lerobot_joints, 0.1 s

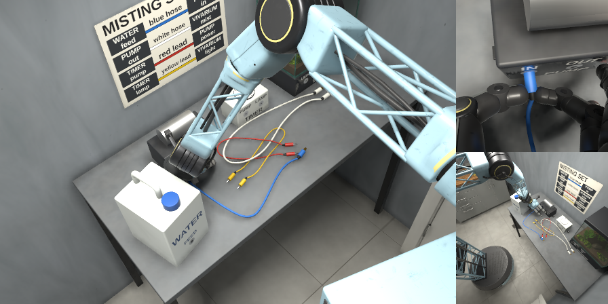R joints -7 81 26 85 48 -33 33, 825 317 37, 56 6 -82, 15 -99 3, 6, tips 0 -17 157, 30 95 176, 0 13 159, -30 96 176. Torso joints 781. Camera -18 392 1106, 61 -17 -78, -36 -93 -8
{"j1.pos": -7.5, "j2.pos": 81.4, "j3.pos": 26.0, "j4.pos": 85.1, "j5.pos": 48.2, "j6.pos": -33.1, "j7.pos": 32.8, "grip.pos": 4, "thumb_x.pos": 0.0, "thumb_y.pos": -16.6, "thumb_z.pos": 157.4, "index_x.pos": 30.3, "index_y.pos": 95.2, "index_z.pos": 175.9, "middle_x.pos": 0.0, "middle_y.pos": 12.5, "middle_z.pos": 158.8, "ring_x.pos": -30.3, "ring_y.pos": 95.6, "ring_z.pos": 176.1, "t1.pos": 781.3}

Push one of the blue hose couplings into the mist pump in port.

{"j1.pos": -7.3, "j2.pos": 81.2, "j3.pos": 26.0, "j4.pos": 85.6, "j5.pos": 48.0, "j6.pos": -33.2, "j7.pos": 33.0, "grip.pos": 0, "thumb_x.pos": 0.0, "thumb_y.pos": -3.0, "thumb_z.pos": 149.5, "index_x.pos": 30.3, "index_y.pos": 94.8, "index_z.pos": 176.1, "middle_x.pos": 0.0, "middle_y.pos": -10.2, "middle_z.pos": 145.8, "ring_x.pos": -30.3, "ring_y.pos": 95.5, "ring_z.pos": 176.2, "t1.pos": 781.3}
